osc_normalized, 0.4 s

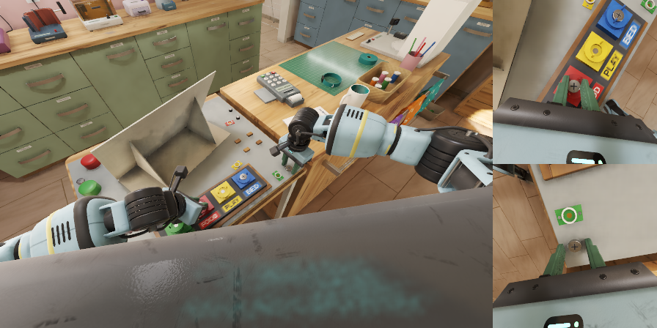R 472 -231 33, 0 1 -100, 86 51 1, 39. L 361 92 67, 39 -32 -86, -64 -77 0, 23. Base. Head -9 54. Camera 105 -11 598, 58 -9 -81, -16 -99 0

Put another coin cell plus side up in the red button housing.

[0.000, -0.001, -0.003, 0.000, 0.000, 0.000, 0.68, 0.000, 0.000, 0.000, 0.000, 0.000, 0.000, 0.32, 0.000, 0.000, 0.000, 0.000, 0.000]
